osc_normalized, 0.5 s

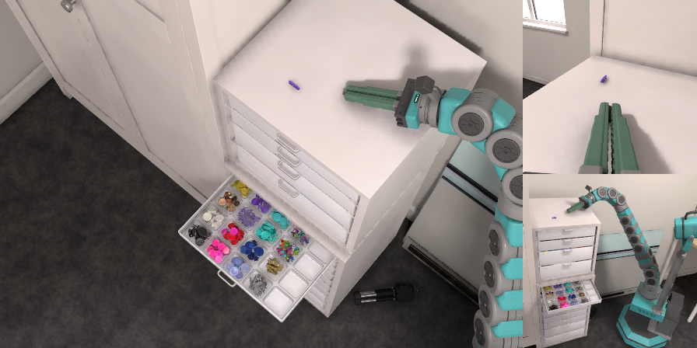R 649 283 461, 42 85 -31, 89 -45 0, 3. Camera 37 459 1602, 38 0 -93, -7 -100 -3

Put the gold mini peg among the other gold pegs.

[-0.076, -0.145, 0.071, 0.063, -0.027, -0.001, 1.00]
